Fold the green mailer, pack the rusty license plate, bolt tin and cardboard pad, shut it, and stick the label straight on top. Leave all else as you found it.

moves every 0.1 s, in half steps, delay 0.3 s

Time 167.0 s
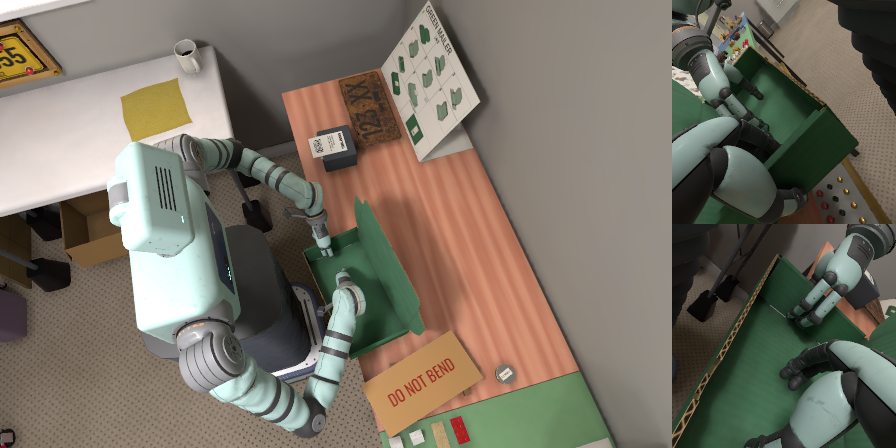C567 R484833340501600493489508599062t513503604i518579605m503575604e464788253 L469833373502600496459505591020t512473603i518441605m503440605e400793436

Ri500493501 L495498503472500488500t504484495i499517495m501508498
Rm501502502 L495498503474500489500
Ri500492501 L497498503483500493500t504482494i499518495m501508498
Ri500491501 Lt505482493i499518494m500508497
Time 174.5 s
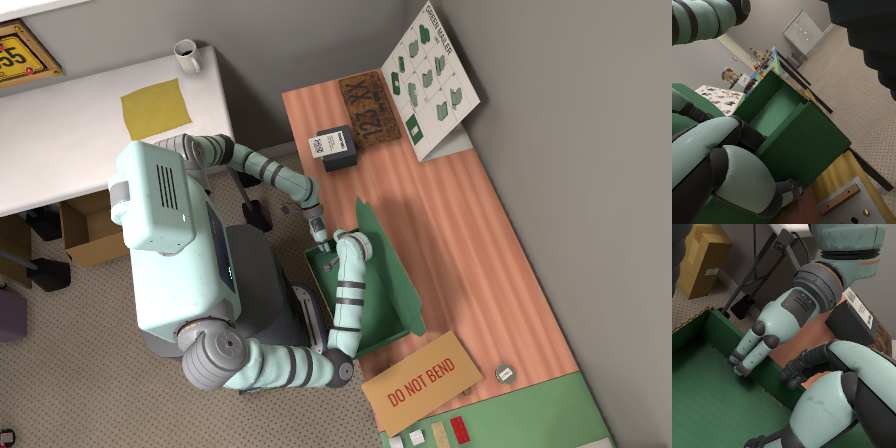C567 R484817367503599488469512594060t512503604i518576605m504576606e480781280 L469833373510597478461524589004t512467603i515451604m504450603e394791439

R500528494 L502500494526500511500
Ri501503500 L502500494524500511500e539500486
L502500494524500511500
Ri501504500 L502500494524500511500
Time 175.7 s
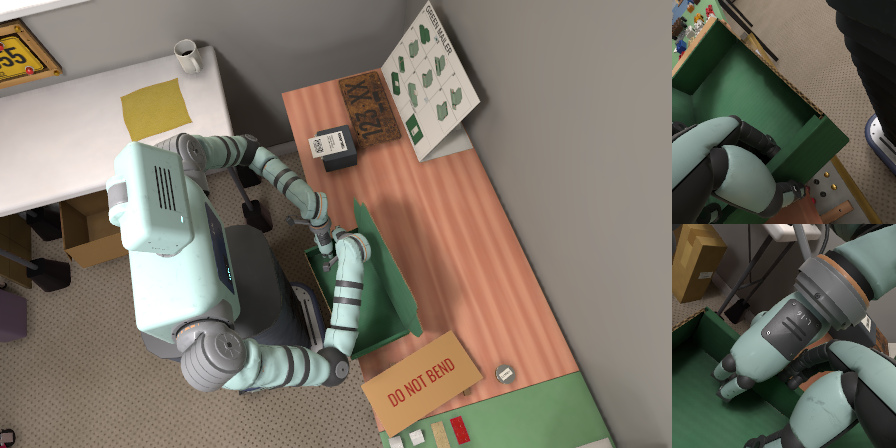C567 R483820368502600493469508595060t513503604i518574605m504576605e478783280 L469833373492598518460480589004t513469603i517453603m504452602e413789436

R528470444509530496500i499497499e488506432 L499498502476500489500t503475487i500513494
R534482424515542498500t500502500i499499499m500496499e467516410 L498496501486500492500
R539492413519550497500i499497500e447522400
R543496408522554496500t500502500i500498501e435522400 L499498498
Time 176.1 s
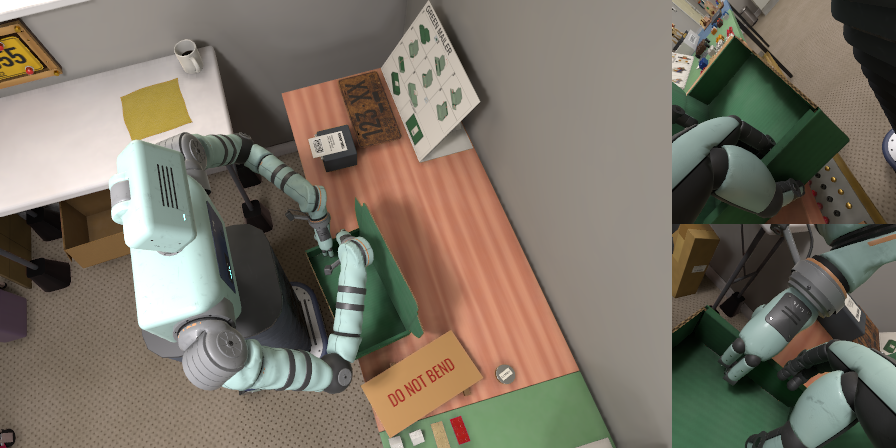C567 R487815363503600493478508597055t513507605i518575606m503574606e479781276 L470833373498600504460495591004t513467603i517451604m504451603e408790438

R542498410521554498500t500509499i500493500m500496500e426520410
R543500413521554498500t500500499i500499500m500499500e420518423
R543502413522552496500t500506499i500495499m500497500e417516433 Lt502477488m500508496
R544512417518542497500t500495500i500501500m500502500e430508447
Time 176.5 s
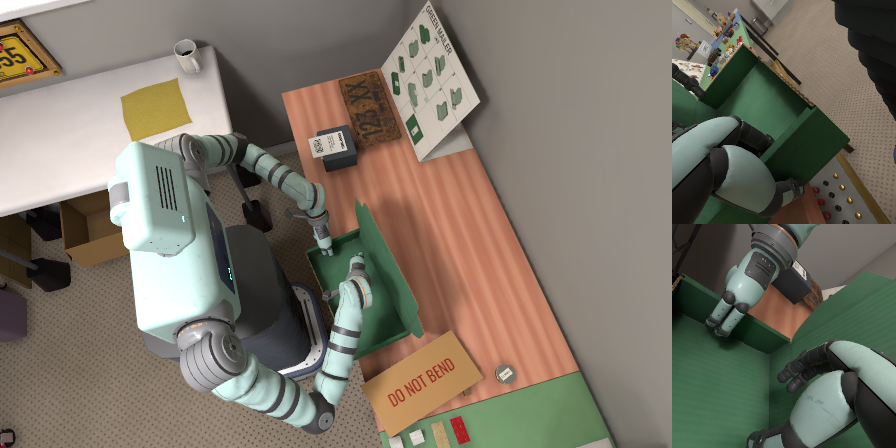C567 R496814345505600507516492598050t513509605i518572606m503571605e469786255 L470833373500600500460500592004t513467603i517451604m504450603e405790439

R544524425511528497500i500501500
R546538434505516497500m500502500
R543550444t500498500
R536554462
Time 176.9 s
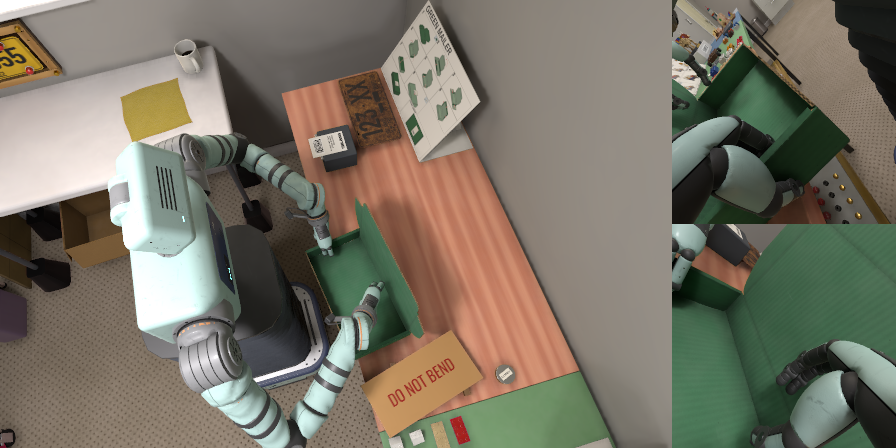C567 R507815327510598519547478585045t513511604i518569605m503569605e452788240 L470833373500600500460500592004t513467603i517451604m504450603e405790439

R526552482
R516530501
R511506512
R505498512
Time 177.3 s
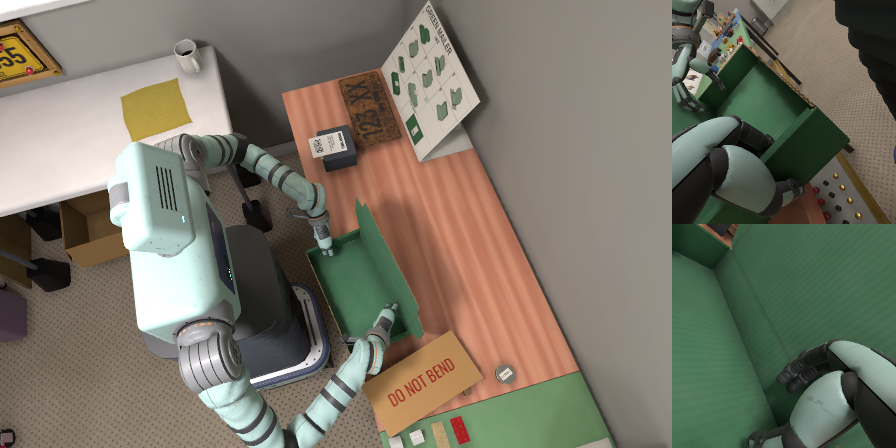C567 R516827316512597520551477583050t513508604i518570605m503571605e449786235 L470833373500600500460500592004t513467603i517451604m504451603e405790438

hold
hold
L498498499
hold
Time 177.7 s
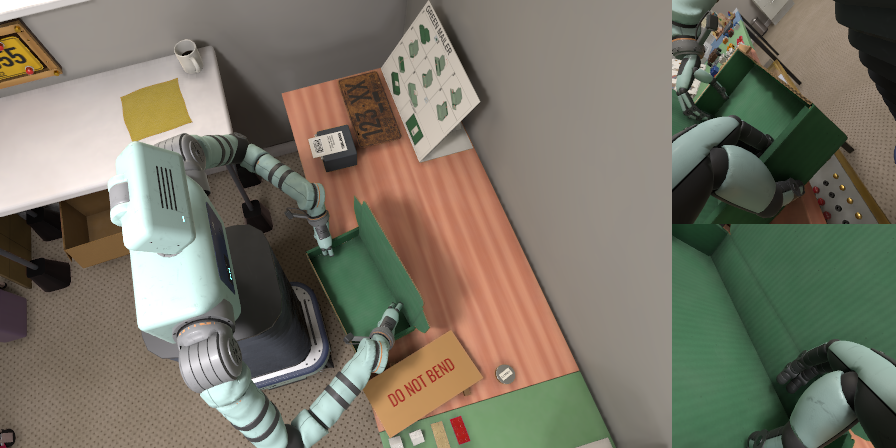C567 R518830318512597520551477583050t513508604i518570605m503571605e451787238 L470833373500600500460500592004t513467603i517451604m504451603e405790438

R498496499
L496496499
R499496498 L494496498
hold
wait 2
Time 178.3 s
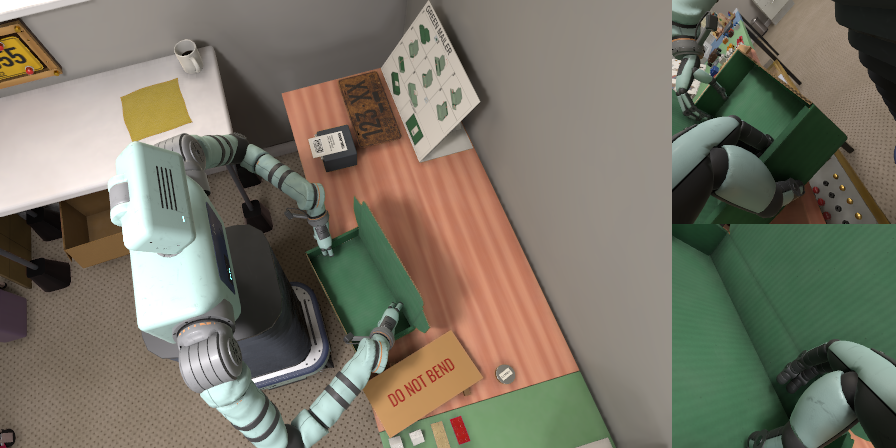C567 R518830318512597520551477583050t513508604i518570605m503571605e451787237 L470833373500600500460500592004t513467603i517451604m504451603e405790438

R503496518500502500500 L502498509
R507496535500504500500 L504498516
R509498550500504500500e512524547 L508496529500502500500
R512498560500504500500e513526556 L513496543500504500500
R514496566500506500500 L518498555500506500500
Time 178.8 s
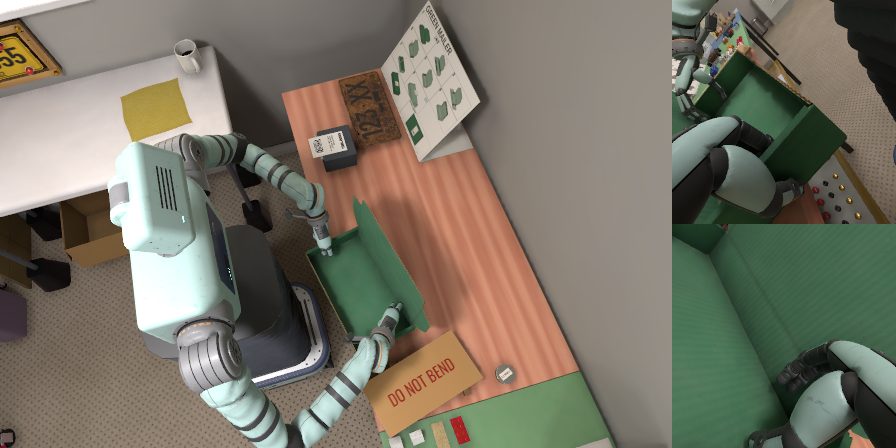C567 R519829320512597519552477583050t513508604i518570605m503571605e452789240 L470833374500600500460500591004t513467603i517451604m504451603e404789439

R515496573500506500500 L521498564500506500500
R516496575500506500500 L525496574500506500500
R516496577501506498500 L529498581500506500500e507478521
R516496577501506498500 L530498585500506500500
